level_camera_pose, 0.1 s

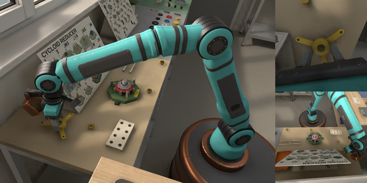R -247 691 593, 0 100 0, 2 0 -100, 51. Camera 1465, 6 64 76, 100 -10 0
R438673398500600500502500400051

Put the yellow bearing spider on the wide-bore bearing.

R457667405500600501534501406041
